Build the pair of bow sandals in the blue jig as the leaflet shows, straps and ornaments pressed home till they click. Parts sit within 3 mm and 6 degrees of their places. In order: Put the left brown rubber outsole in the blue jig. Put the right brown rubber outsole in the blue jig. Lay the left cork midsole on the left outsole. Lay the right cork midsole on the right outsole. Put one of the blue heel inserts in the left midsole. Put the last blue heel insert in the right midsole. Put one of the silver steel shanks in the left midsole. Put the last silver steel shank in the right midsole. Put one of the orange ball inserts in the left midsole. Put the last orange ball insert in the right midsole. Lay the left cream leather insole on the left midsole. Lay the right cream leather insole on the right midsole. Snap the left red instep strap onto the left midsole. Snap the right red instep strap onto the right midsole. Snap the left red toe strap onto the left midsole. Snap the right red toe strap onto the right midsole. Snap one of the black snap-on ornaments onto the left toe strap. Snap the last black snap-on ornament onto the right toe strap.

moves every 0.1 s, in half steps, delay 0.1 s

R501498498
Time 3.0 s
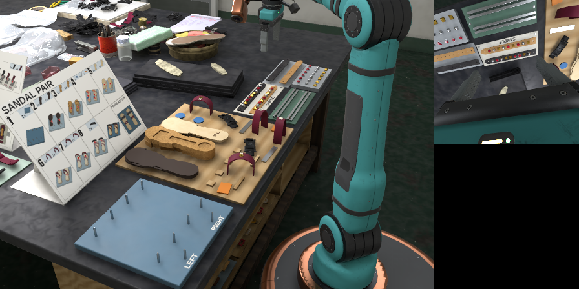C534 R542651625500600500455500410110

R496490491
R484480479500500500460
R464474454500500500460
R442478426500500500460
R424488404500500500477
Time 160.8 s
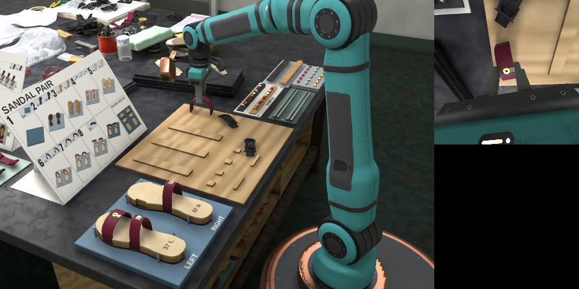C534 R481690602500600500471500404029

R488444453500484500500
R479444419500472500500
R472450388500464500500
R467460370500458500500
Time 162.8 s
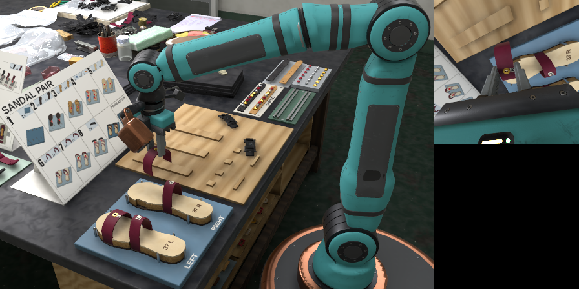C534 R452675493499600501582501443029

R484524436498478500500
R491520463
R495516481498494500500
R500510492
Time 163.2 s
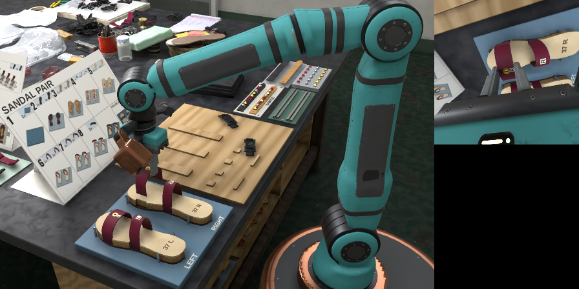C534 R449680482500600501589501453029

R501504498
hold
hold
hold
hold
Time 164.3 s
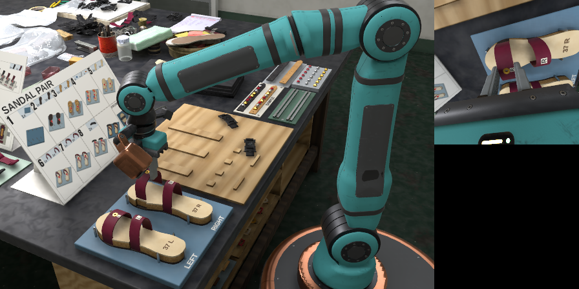C534 R449681482500600500589500454029

R502506500
R502506500498500500500
R502510500
R502518500
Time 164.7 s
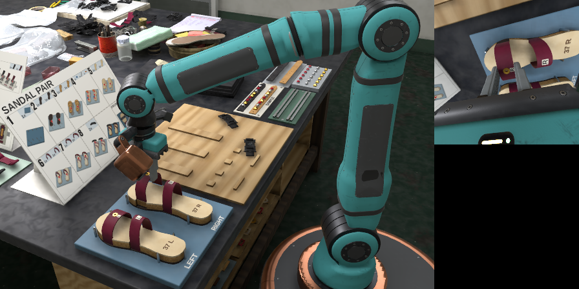C534 R449683482500600499589500455029

R502524501
R502526501
R502526501
R502524500
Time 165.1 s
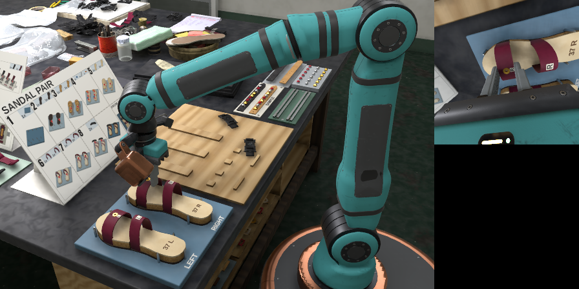C534 R449688482500600499589500455029

R502524500
R502530501
R502530501
R502526501
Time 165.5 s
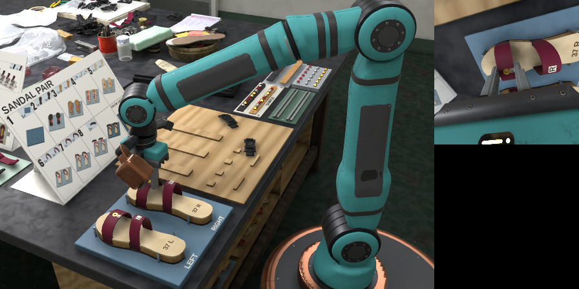C534 R449689482500600499589500454030

R502506500
R502492500
R502484500
R502478500
R504480501
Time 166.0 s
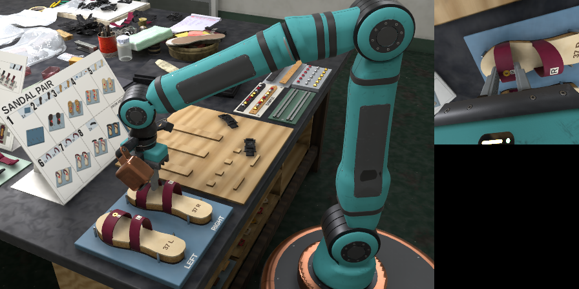C534 R449689482500600499589500455029

hold
hold
hold
R502506500
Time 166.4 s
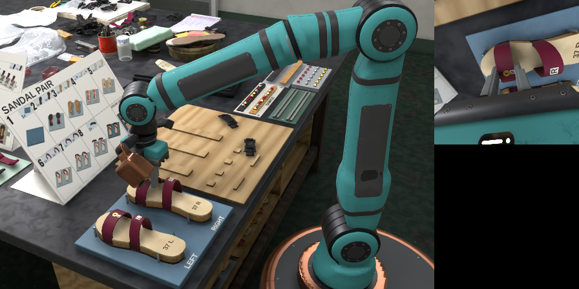C534 R449687482499600499589500455029

R502516500500500498510
R500516500500500500508
R500506500500500500500
hold
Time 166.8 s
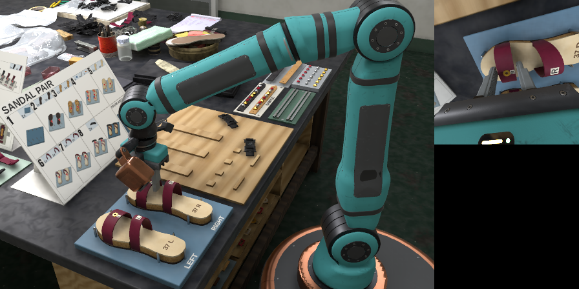C534 R449690482500600500589500455037

R502494500
R502472500
R505450503500500500511
R520438515500498500500
R539444533500494500500
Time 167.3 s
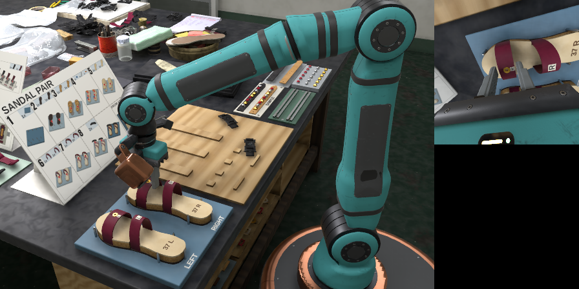C534 R449685482500600500589500455048

R567456560500488500500
R588468579500484500500
R604480591500484500500
R608488594502484500500
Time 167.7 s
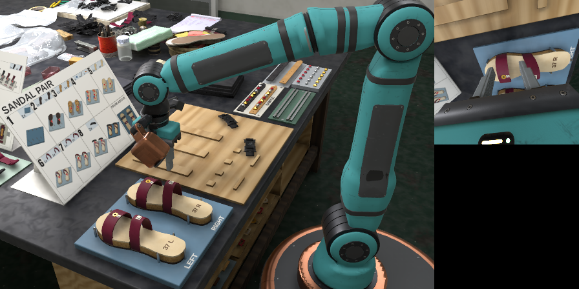C534 R461677493500600499592500462048

R608496594502482500500
R606502595502482500500
R606506595501482498500
R606510595503484497500
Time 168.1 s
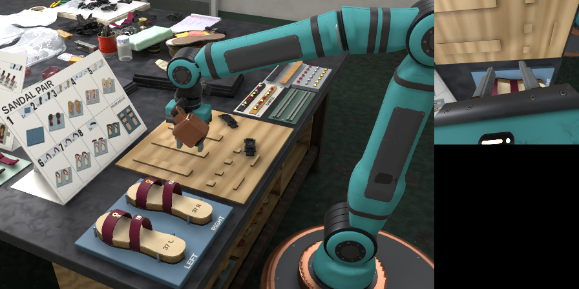C534 R481677510499600499596501472048

R606514595503482497500
R606520595504482499500
R606526593502482500500
R604532591502484500500
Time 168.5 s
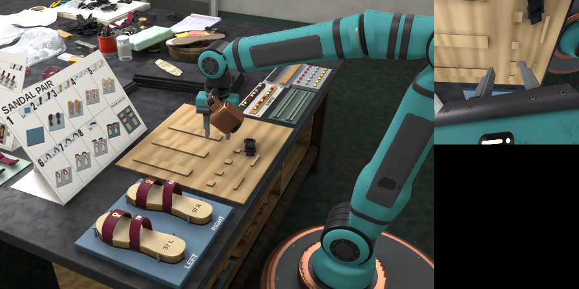C534 R499680527499600499599501483048

R593538582501486498500
R582544570503488497500
R561544553503490497500
R542540537
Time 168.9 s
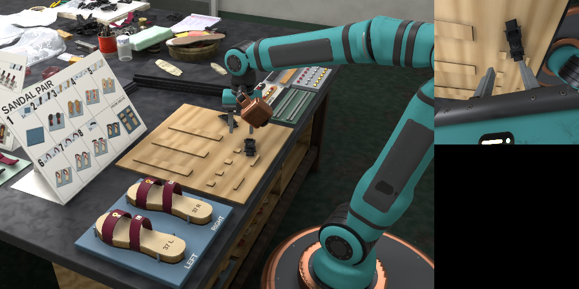C534 R516687541499600499600501492048

R524532521
R513524509
R505514503
R502504500
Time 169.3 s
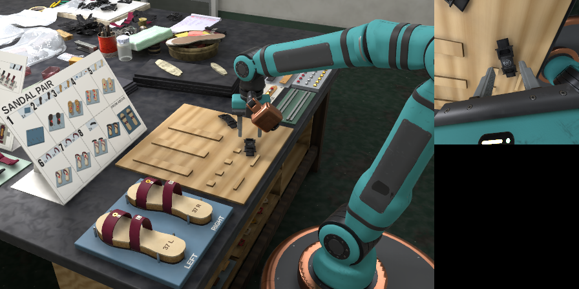C534 R520693545500600500600500494048

hold
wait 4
R500498498
hold
hold
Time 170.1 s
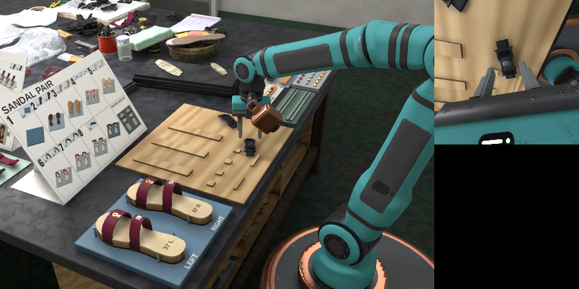C534 R520693545500600500600500494048

hold
R503512497
R503526497
R503534497
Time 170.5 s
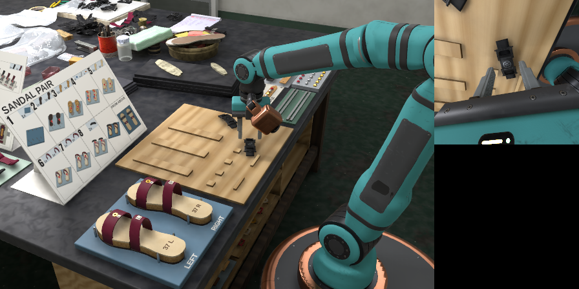C534 R520695545500600500600500494048

R501532498
R501524498
R501514498
R502506500
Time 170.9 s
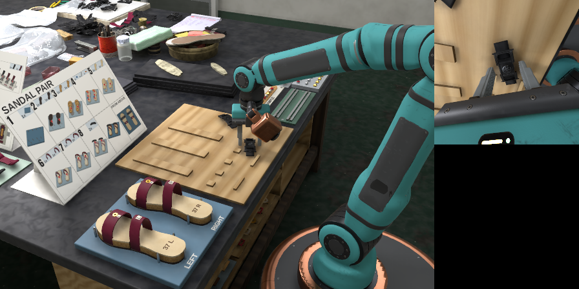C534 R520701545500600500600500494048

R502502500500498500460
R502500500500498500460
R502498500500500500460
hold
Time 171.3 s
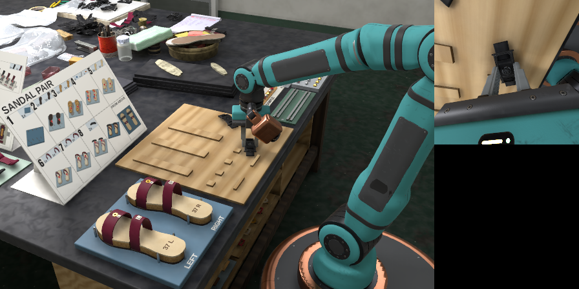C534 R520701545500600500600500494027

R500496500
R500486498
R499470496
R493450487
R479436474500502500500
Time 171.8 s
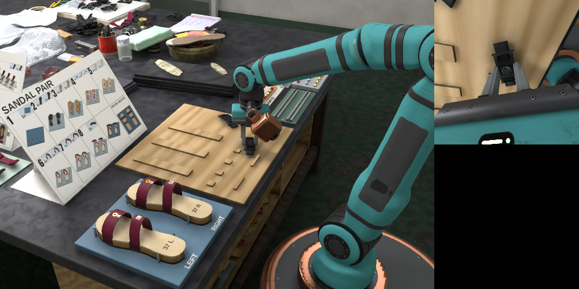C534 R520698544500600500600500494027

R456430449500506500500
R434434428498510500500
R420442411499512502500
R413452402499512502500
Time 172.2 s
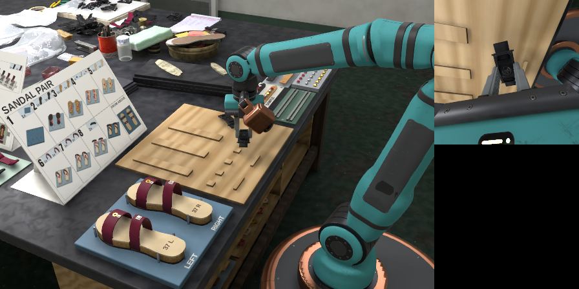C534 R511686535501600501599499490027

R411460399499512502500
R408464397499512502500
R408470397496512501500
R408474395496512501500
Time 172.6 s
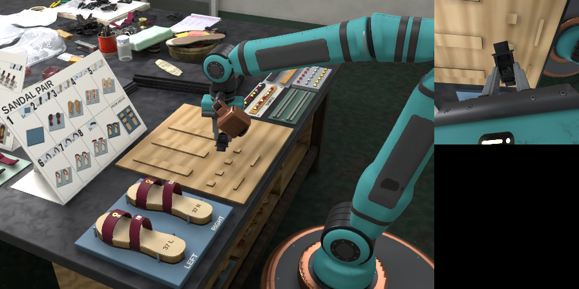C534 R494679517500600501598500482027

R408478395498512500500
R408480395499512502500
R408482395499514502500
R408484395499514502500
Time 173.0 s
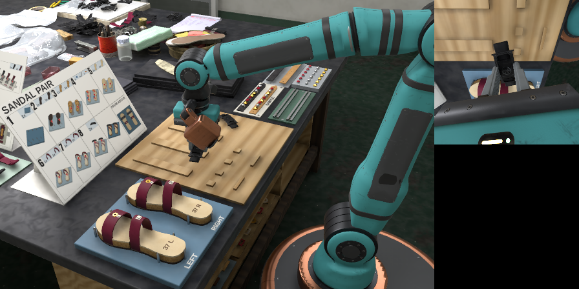C534 R477675498501600501597500474027

R405488394498514500500
R405490394498512500500
R405494394496512501500
R408496395499512502500
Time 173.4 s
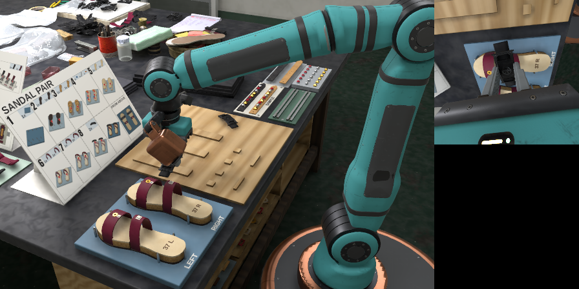C534 R460673479501600501594500466027

R408500395499514502500
R408504397499514502500
R414512406498512500500
R428518419498510500500
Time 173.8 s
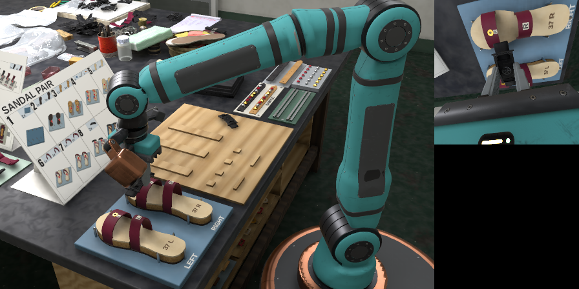C534 R443673461500600501591500458027

R448526443
R468532465499504502500
R486528485
R497522495
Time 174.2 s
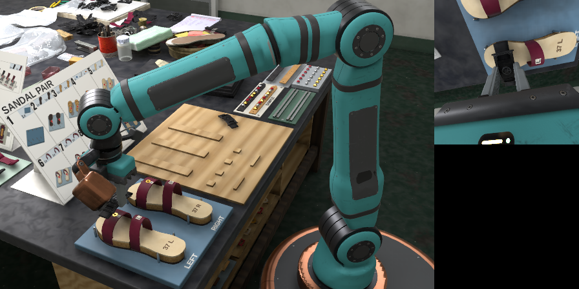C534 R434678451500600500589500454027

R502510500
hold
hold
hold
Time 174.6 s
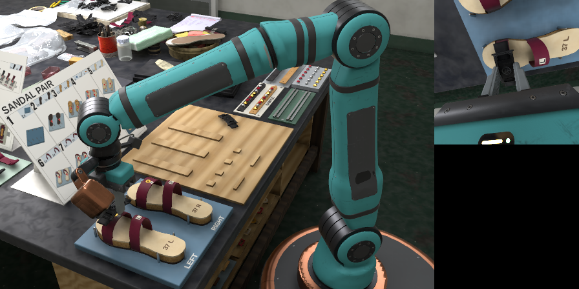C534 R434681451500600500589500454027

hold
hold
R502496501
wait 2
R501504504
R500510506502500500500
R500512506
R500510502
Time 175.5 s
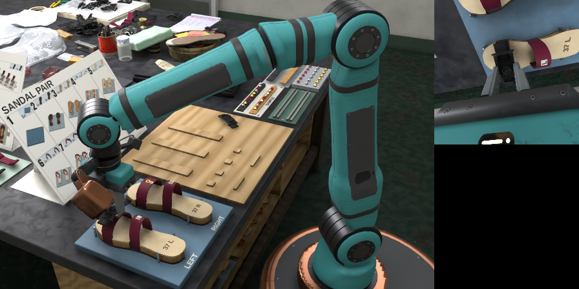C534 R433682451500600501589500454027

R502508501
R502508501
R502510501
R502512500
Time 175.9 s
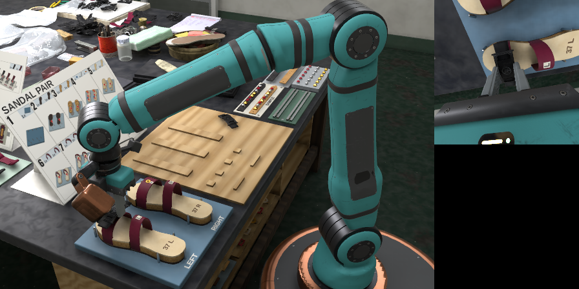C534 R433684451500600501589500454027

R502514500
R502516501
R502524501
R502530501
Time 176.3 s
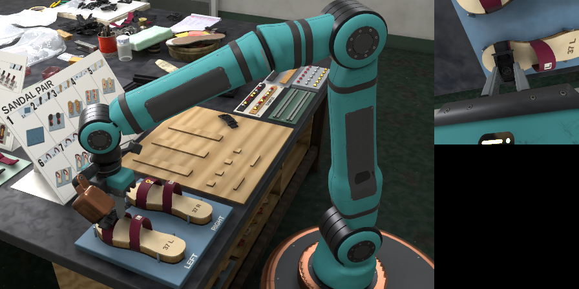C534 R433685451500600501589501454027

R502530501
R502528501
R502514501
R502500501
R502492501
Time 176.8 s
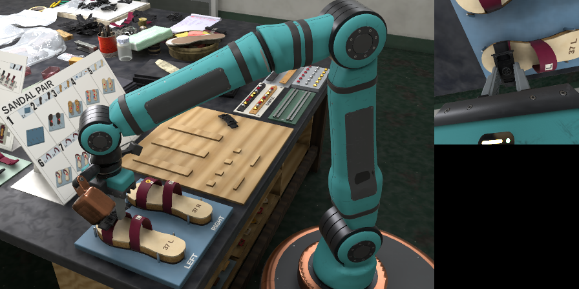C534 R433686451500600501589500454027

R502486501
hold
R504486501
hold
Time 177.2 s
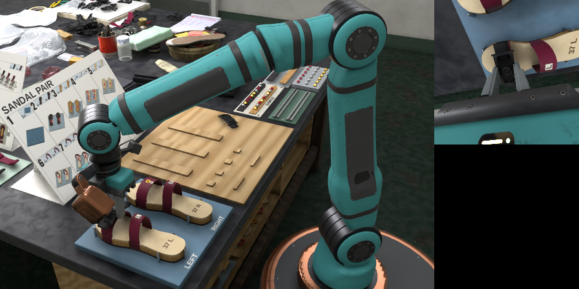C534 R433684451500600501589501454027

hold
hold
R502502500
R502508500500500498510
R502508500500500498508
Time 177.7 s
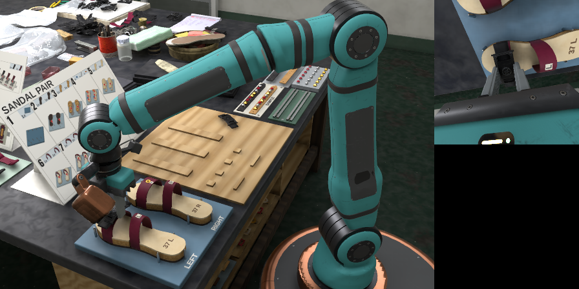C534 R433685451500600501589501454033

hold
hold
R502494501
R502480501
R503464505500502500513
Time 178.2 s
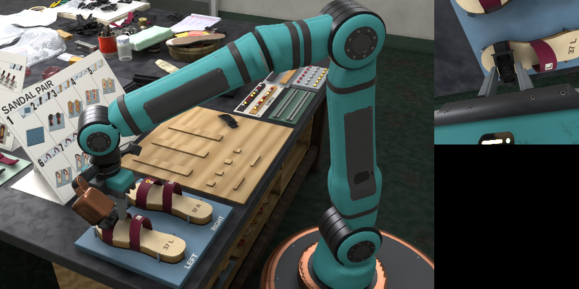C534 R433685451501600501589500454035

R514452523500512500500
R527454549500524500500
R546462583500538502500
R558470609500550502500
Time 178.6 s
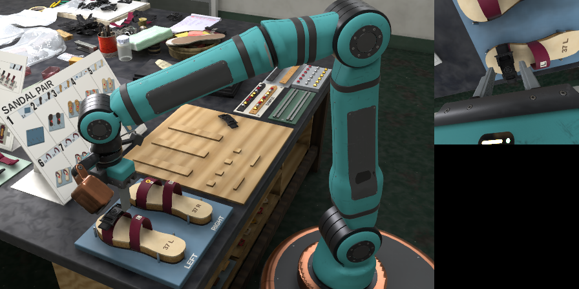C534 R436678457501600501584500446048

R568480623500556500500
R569486627500558500500
R572492628500560500500
R572494628502560500500
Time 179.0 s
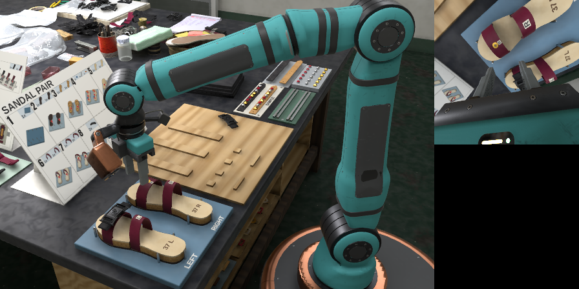C534 R448675478500600500561500420048

R570496629502560500500
R570500629502560500500
R570502629502560500500
R570504629502560500500
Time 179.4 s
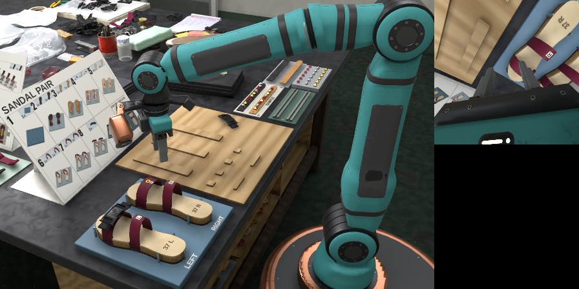C534 R460675502501600499526499404048

R570506629502558500500
R570508629502558500500
R569508627502560500500
R569510627502560500500
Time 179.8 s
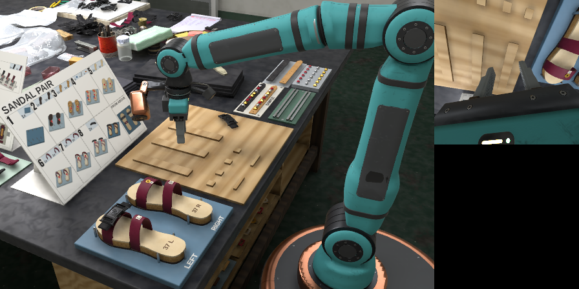C534 R473676525500600499489499401048

R569512627504560499500
R570516629504558499500
R570518629504558499500
R569520627502558500500
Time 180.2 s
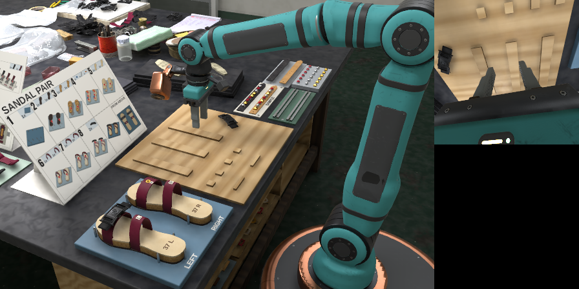C534 R485679548500600499453499412048

R569524627502558500500
R566530624502558500500
R562534614503552497500
R554538600503546497500
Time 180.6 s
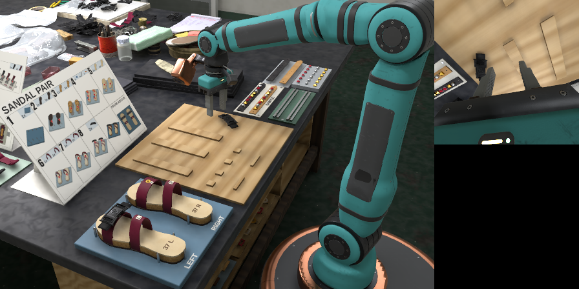C534 R497684570499600498424498435048

R542538576503534497500
R528536555502524500500
R516530531502514500500
R508522515
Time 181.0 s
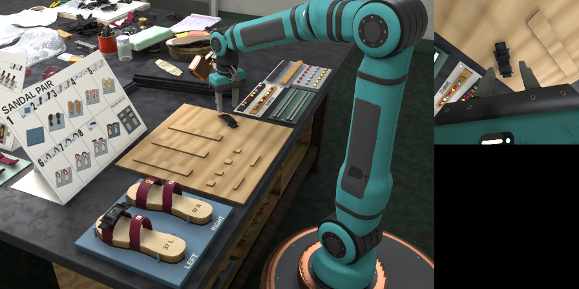C534 R504691584500600499412499452048

R503512503
R502504500
hold
hold
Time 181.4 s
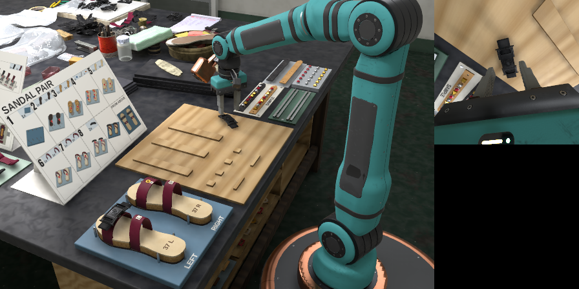C534 R505693585500600500412500453048

hold
hold
R500498498
R499498496
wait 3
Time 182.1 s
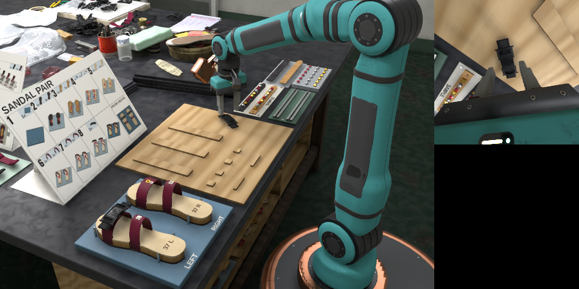C534 R505693585500600500412500453048

R500510498
R497524497502502501500
R497532497
R500532498
R502522500500500500500
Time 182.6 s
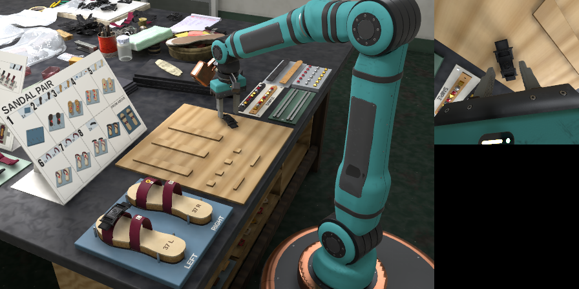C534 R504698585500600500411500454048

R502514500
R501506498
R501502498500500500460
R500498498500500500460
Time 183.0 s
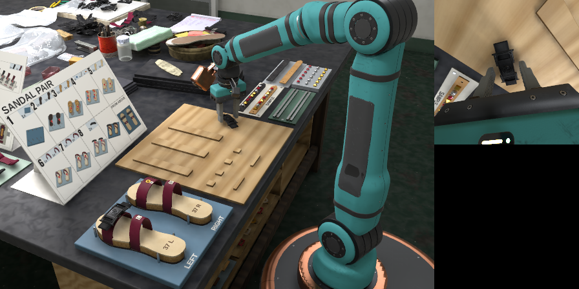C534 R504701585500600500411500454048

R500498498500500500460
R500498498500500500472
R501496498
R501484498
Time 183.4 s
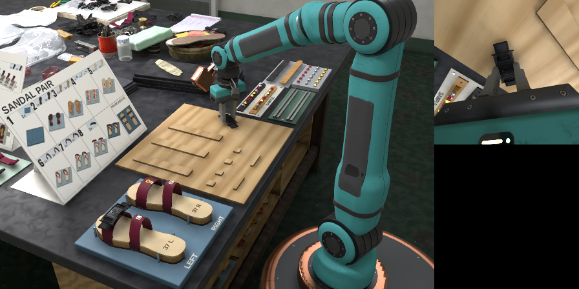C534 R504701585500600500411500454027

R501468496
R494450485500504500500
R484436469500508500500
R468432438500516500500
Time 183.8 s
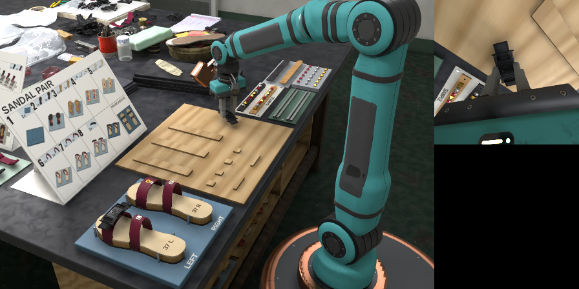C534 R503693583500600500410500456027

R455434410500522500500
R443444390500528500500
R440452383500530502500
R437462382499532502500
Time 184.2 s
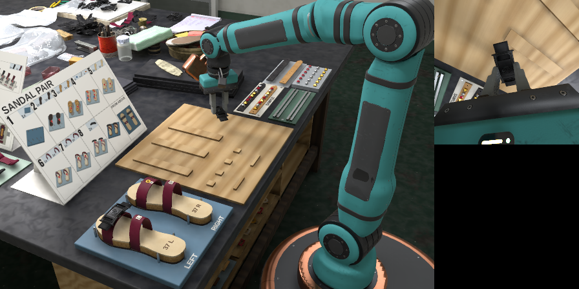C534 R494683565500600501404501471027

R437468380499532502500
R436472378498532500500
R436476376498532500500
R436480376498532500500
